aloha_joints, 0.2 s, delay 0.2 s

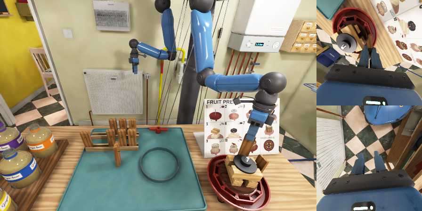R joints 14 -22 133 0 -111 -14, 284 -267 184, 0 0 -100, 0 100 0, 30. L joints 91 17 97 5 -108 24, 86 685 212, 7 10 -99, -91 -39 -11, 11. Torso joints 813. Base. Camera 625 925 617, -37 -76 -53, -91 41 5
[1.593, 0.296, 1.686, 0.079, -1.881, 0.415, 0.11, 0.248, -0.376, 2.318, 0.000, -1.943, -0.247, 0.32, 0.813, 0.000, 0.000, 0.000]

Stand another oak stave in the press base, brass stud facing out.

[1.600, 0.322, 1.591, 0.075, -1.808, 0.394, 0.00, 0.247, -0.376, 2.319, 0.000, -1.943, -0.247, 0.32, 0.813, 0.000, 0.000, 0.000]
